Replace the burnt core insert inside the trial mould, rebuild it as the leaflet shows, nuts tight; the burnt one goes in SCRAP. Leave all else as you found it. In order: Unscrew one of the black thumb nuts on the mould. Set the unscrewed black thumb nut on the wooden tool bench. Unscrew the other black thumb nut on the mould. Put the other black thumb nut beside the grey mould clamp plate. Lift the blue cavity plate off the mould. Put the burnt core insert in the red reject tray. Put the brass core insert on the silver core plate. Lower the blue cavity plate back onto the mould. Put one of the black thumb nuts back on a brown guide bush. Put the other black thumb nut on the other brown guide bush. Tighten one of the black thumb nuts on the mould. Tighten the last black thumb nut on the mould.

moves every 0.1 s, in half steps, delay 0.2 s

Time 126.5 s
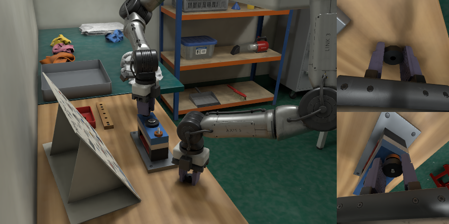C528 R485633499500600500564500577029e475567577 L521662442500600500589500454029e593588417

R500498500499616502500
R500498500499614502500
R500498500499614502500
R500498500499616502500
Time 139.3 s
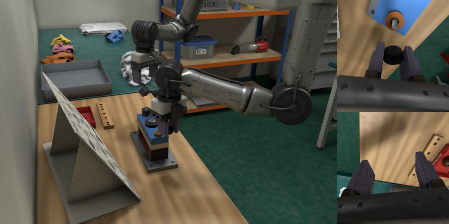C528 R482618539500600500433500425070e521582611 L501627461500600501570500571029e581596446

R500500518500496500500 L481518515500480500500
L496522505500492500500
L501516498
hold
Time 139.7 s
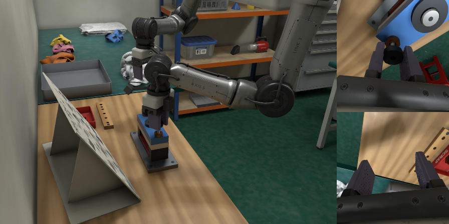C528 R482618545500600500438499422070e522578617 L497630465501600500556500583029e576596453

hold
L500500500
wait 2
L500504500
L500510500
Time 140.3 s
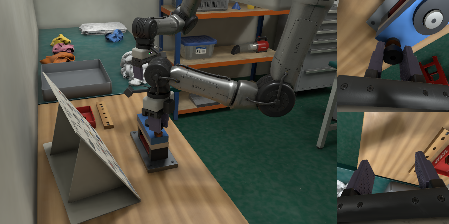C528 R482618545500600500437500422070e522578616 L497631465500600500556500583029e577596453

L500512500
L500510500502508501500
L498506499502544501500e496496462
L498504499500586500500
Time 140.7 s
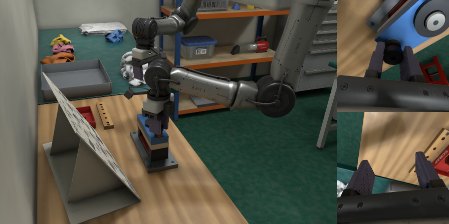C528 R482618545500600500437500422070e522578616 L497633465501600500556500583029e577596453

L497504501500608500500
L497504501500612500500e478482422
L497504501500614500500
L497504501500614500500
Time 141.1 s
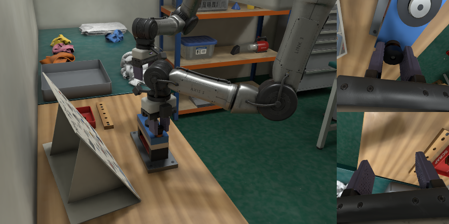C528 R482618545500600500437499422070e522578616 L497633465500600500593500537029e574593439

L497504501500612500500
L497504501500612500500e470468439
L499504502500614500500
L499504502500614500500
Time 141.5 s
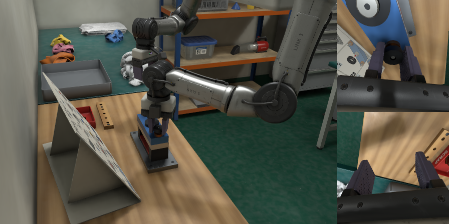C528 R482618545500600500437500422070e522578616 L497633465500600500591500458029e568588426

R499500502 L499504502500612500500
L499504502500612500500
L499504502500614500500e465462458
L499504502500614500500
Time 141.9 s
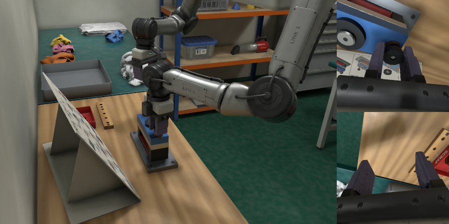C528 R482618545500600500437500422070e522578616 L496633465500600500532500405029e561581416

L500504500500614500500
L500504500500612500500
L500504500500612500500
L500504500500612500500
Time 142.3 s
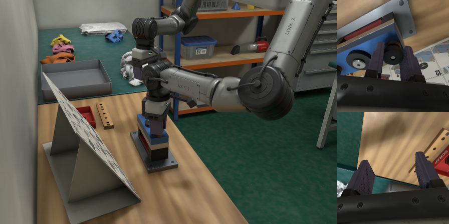C528 R482618545500600500437500422070e522578616 L496633466500600500453500412029e554573409

L500504500500614500500
L500504500500614500500e463458480
L501504498500614500500
L501502498500612500500
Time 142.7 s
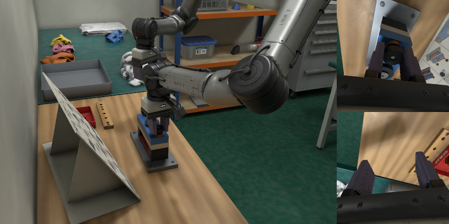C528 R482618545500600500437500422070e522578616 L497633466500600500404500473029e547566405

L501502498500612500500
L501502498500614500500
L501502498500614500500
L499502497500612500500
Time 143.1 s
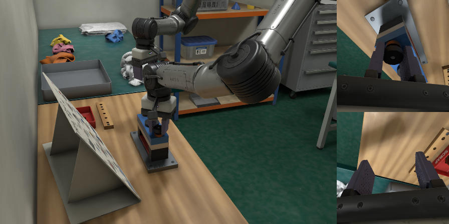C528 R482618545500600500437500422070e522578616 L497633466500600500414500551029e541558403

L499502497500612500500
L499502497500612500500
L498502499500614500500e464458505
L498500499500612500500
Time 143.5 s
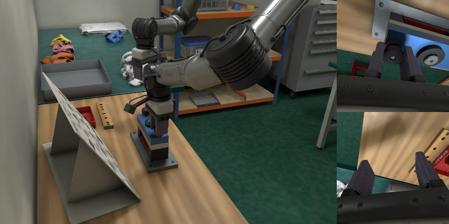C528 R482618545500600500437500422070e522578616 L497633466500600500478500598029e534550403

L498500499500612500500
L498500499500608500500
L498500499500582500500
L498500499500550500510
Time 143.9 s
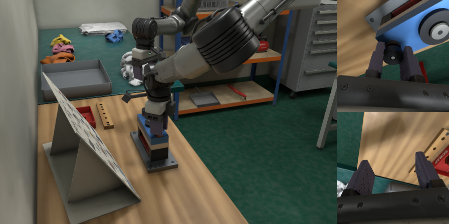C528 R482618545500600500437500422070e522578616 L497633465500600500555500583029e528542404

L498500499500522500508
hold
hold
L500500500500500500500
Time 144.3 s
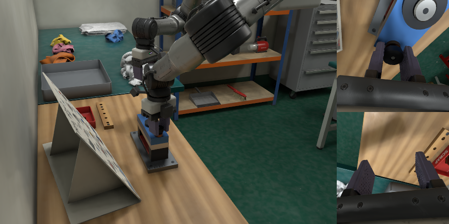C528 R482618545500600500437500422070e522578616 L497633465500600500579500561030e526540405

hold
L502500501500492500500
L500500500500454500500
L500500500500412500500
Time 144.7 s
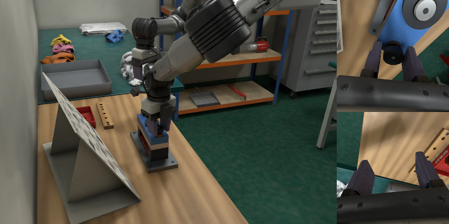C528 R482618545500600500437500422070e522578616 L497633465500600500579500562037e526540405

L500502500500390500500
L500502500500386500500
L500500500500384500500
L500500500499384502500
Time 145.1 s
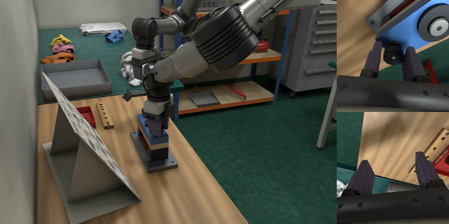C528 R482618545500600500437500422070e522578616 L497633465500600500528500596037e532547403

L500500500499386502500e527534500
L500500500500386500500
L500500500500384500500
L502502501500384500500
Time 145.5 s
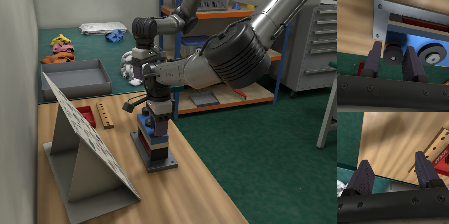C528 R482618545500600500437500422070e522578616 L497633465500600500447500585037e538555402

L502502501500386500500
L500500500500386500500
L498500499500384500500
L499500502500384500500
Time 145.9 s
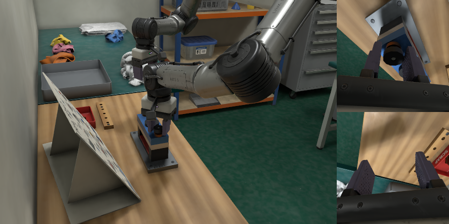C528 R482618545500600500437500422070e522578616 L497633465500600500402500518037e546563404

L499500502500386500500e530534517
L500500500500386500500
L500500500500386500500
L502502501500386500500
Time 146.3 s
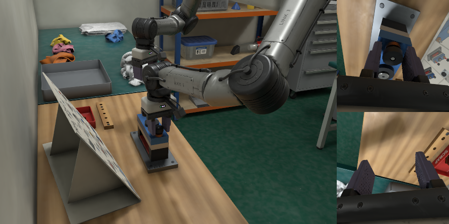C528 R482618545500600500437500422070e522578616 L497633466500600500421500439037e552571407

L499502502500384500500
L500500500498384499500
L500500500498386499500e530534535
L500500500500386500500
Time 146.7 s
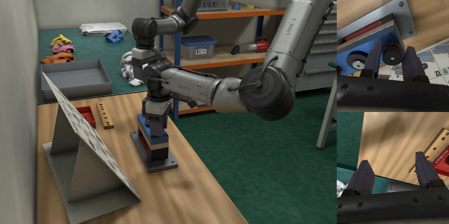C528 R482618545500600500437500422070e522578616 L497633465500600500493500400037e560579414

L500500500499384502500
L499500502499384502500
L499502502500386500500e529530550
L500502500500386500500
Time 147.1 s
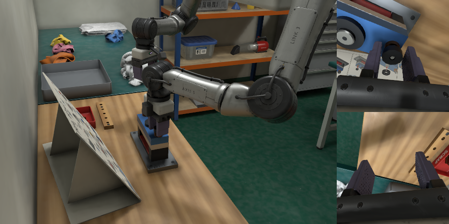C528 R482618545500600500437500422070e522578616 L497633465500600500569500428037e567587423

L500500500500386500500
L502500501500384500500
L499500502498384499500e522522569
L499500502498386499500
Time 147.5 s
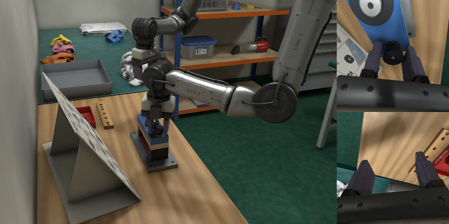C528 R482618545500600500437500422070e522578616 L497633465500600501600500502037e573592436

L498500499499386502500
L500500500499390502483
L499500502500418500500e513506584
L499498502498452499500e505502572
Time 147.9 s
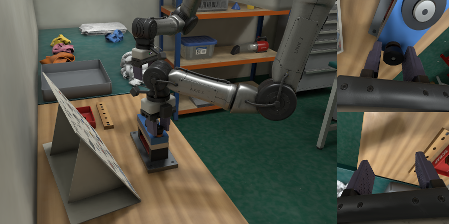C528 R482618545500600500437500422070e522578616 L497633465500600501565500576037e577596452

L500500500498478499500
hold
L500500500
hold
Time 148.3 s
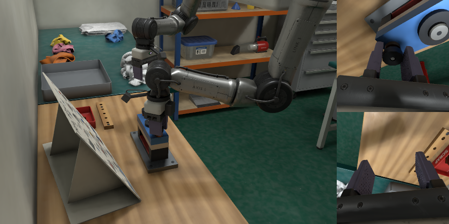C528 R482618545500600500437500422070e522578616 L497633466500600500537500593031e578596462

hold
hold
L500500500500548500500e501500494
L500500500499594502500
L498500499499614502500e494496421
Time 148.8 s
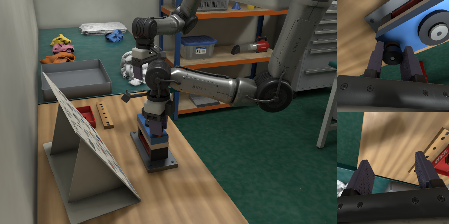C528 R482618545500600500437500422070e522578616 L497633466500600500548500588031e578596461

L498500499500614500500
L498500499500616500500e482488409
Re494498504 L498500499500616500500
L498500499500614500500
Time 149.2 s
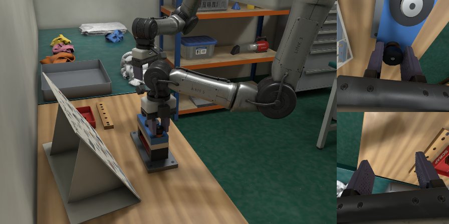C528 R482618545500600500437500422070e522578616 L497633466500600500597500523031e575595445

L498500499500614500500
L498500499500616500500e472472431
L498500499500616500500
L498500499500614500500
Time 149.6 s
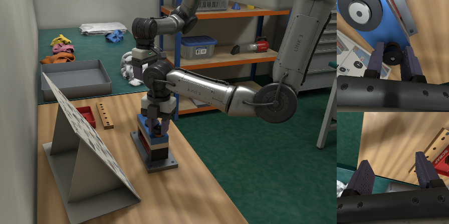C528 R482618545499600500437499422070e521578617 L497633466500600500583500444031e570590430

L498500499500614500500
L498500499500616500500
L498500499500616500500
L498500499500616500500
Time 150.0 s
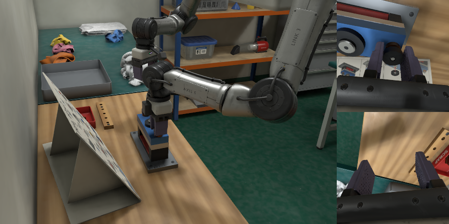C528 R482618545500600500437500422070e521578617 L497633466500600500514500401031e564583419

L498500499500616500500
L498500499500616500500
L498500499500614500500
L500500500500614500500
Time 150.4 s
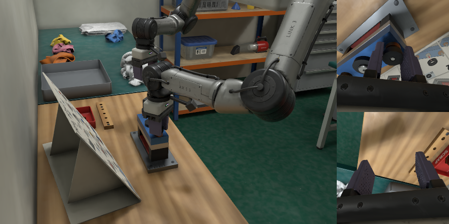C528 R482618545500600500437500422070e521578617 L497633466500600500435500424031e557576411

L500500500500616500500
L500500500500616500500
L500500500500616500500
L500500500500616500500
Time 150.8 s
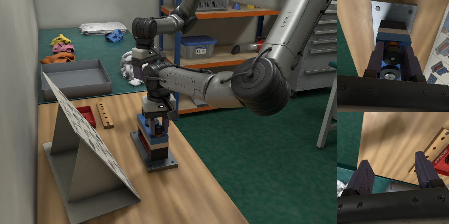C528 R482618545499600500437500422070e521578617 L497633465500600500400500496031e550568406

L500500500500614500500
L500500500500614500500
L500500500500616500500
L500500500500616500500
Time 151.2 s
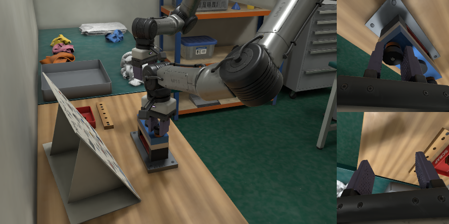C528 R482618545499600500437500422070e521578617 L497633466500600500430500572031e543560403

L500500500500616500500
L500500500500614500500
L500500500500614500500
L500500500500616500500e454446507
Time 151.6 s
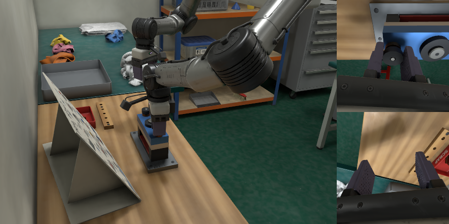C528 R482618545500600500437500422070e521578617 L497633466500600500506500600031e536553403

L500500500500610500500
L500500500500582500500
L500500500500550500510
L500500500500524500506
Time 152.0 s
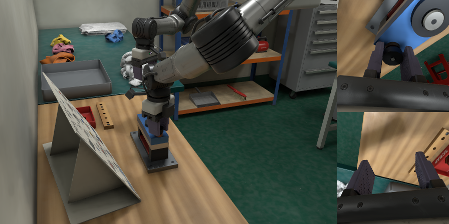C528 R482618545499600500437500422070e521578617 L497633466500600500572500569031e529544404

hold
hold
L500500500500492500500
L500500500500452500500
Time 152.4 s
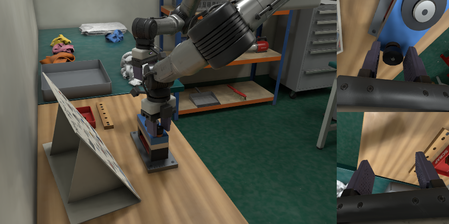C528 R482618545500600500437500422070e521578617 L497633466500600500579500561037e528543404

L500500500500410500500
L502500501500390500500
L500500500500386500500
L500500500500384500500
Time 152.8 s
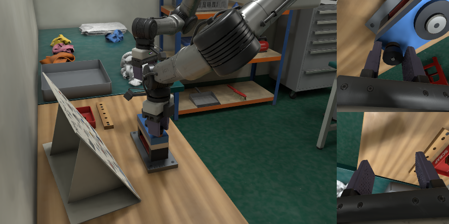C528 R482618545500600500437500422070e521578617 L497633466500600500537500593037e532548403

L500502500500384500500
L500502500500386500500
L500500500498386499500
L500500500498386499500
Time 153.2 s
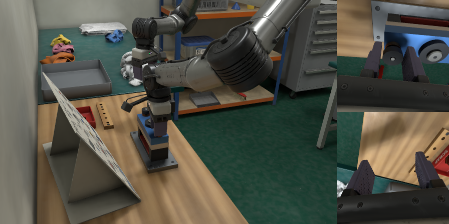C528 R482618545500600500437500422070e521578617 L497633466500600501456500590037e539556403

L500500500500384500500
L500502500499384502500e531534509
L500500500499386502500
L500500500500386500500
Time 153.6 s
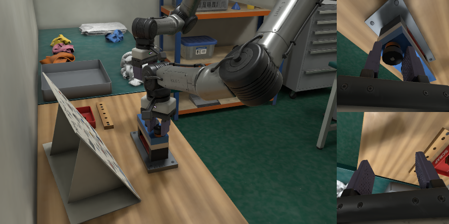C528 R482618545500600500437500422070e521578617 L497633465500600500404500527037e546564405

L502500501500384500500
L500502500500384500500
L499500502500386500500
L500500500500386500500
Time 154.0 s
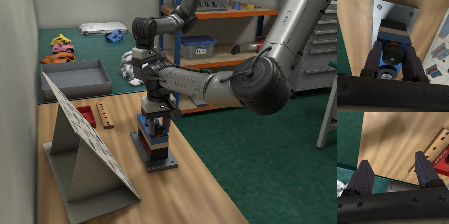C528 R482618545500600500437500422070e521578617 L497633466500600500415500447037e553572408

L500500500500386500500
L500502500500384500500e531534533
L499500502500384500500
L500500500500386500500
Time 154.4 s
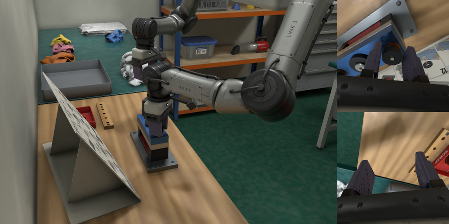C528 R482618545500600500437500422070e521578617 L497633465500600500482500402037e560580415

L502500501500386500500
L502500501500386500500
L499500502498386499500e528530552
L499500502498384499500
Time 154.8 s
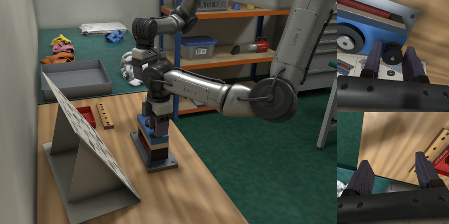C528 R482618545500600500437500422070e521578617 L497633466500600501561501421037e568587424

L498500499499384502500
L500500500499386502500
L500502500500386500500e522520569
L499500502500386500500
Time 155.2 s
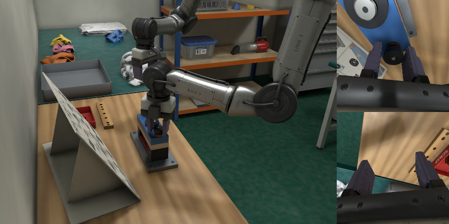C528 R482618545500600500437500422070e521578617 L497633465500600500600500492037e573593438

L500500500498386499500
L501500503498384499500e514510580
L499500502500390500483e510506585
L498500499499418502500
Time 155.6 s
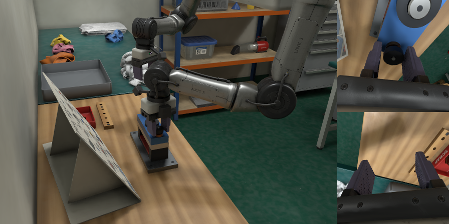C528 R482618545500600500437500422070e521578617 L497633466501600500572499569037e577596454

L500500500497452501500e504498560
L500500500498478499500
hold
hold
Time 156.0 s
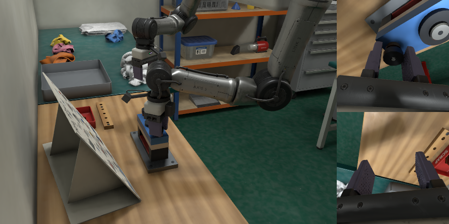C528 R482618545500600500437500422070e521578617 L497633466500600500538500593031e578596466

hold
hold
L498500499499548502500
L498500499499594502500
L498500499500614500500e493500414
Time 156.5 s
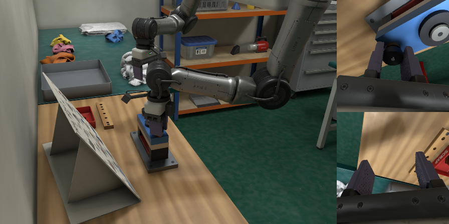C528 R482618545500600500437500422070e521578617 L497633466500600500540500592031e578596464

L498500499500616500500
L497500501500616500500
L497500501500616500500e480484417
L499500502500616500500
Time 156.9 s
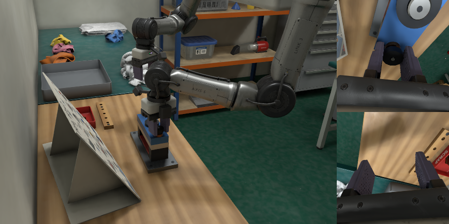C528 R482618545500600500437500422070e521578617 L497633465500600500594500534031e576595447

L500500500500616500500
L500500500500616500500
L500500500500618500500
L500500500500616500500e467468435
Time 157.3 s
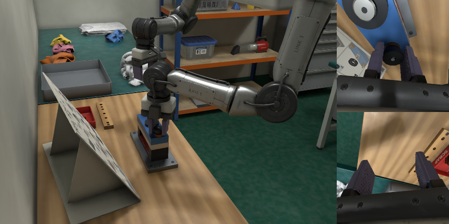C528 R482618545500600500437499422070e521578617 L497633466500600500588500453031e571591432

L500500500500616500500
L500500500500614500500
L500500500500614500500
L500500500500616500500
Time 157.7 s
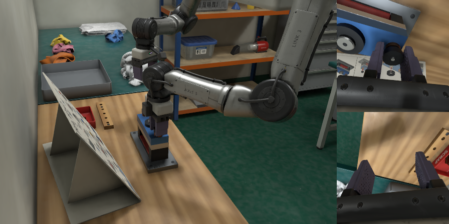C528 R482618545500600500437500422070e521578617 L497633466500600500524500403031e564584420

L500500500500616500500
L500500500500614500500
L500500500500614500500
L500500500500616500500e461456470
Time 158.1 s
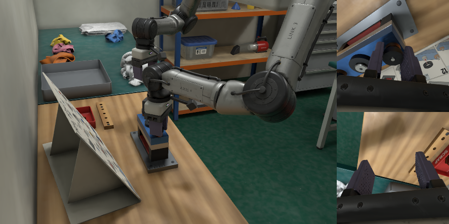C528 R482618545499600500437500422070e521578617 L497633466500600500444500417031e558577412

L500500500500616500500
L500500500500616500500
L500500500500616500500
L500500500500614500500
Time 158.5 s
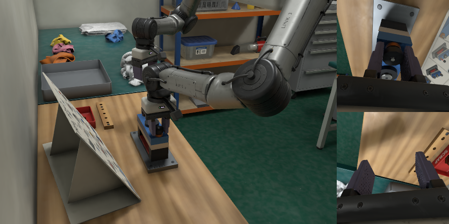C528 R482618545499600500437500422070e521577617 L497633466500600500401500486030e550568406

L500500500500614500500
L500500500499616502500
L500500500499616502500
L500500500500614500500
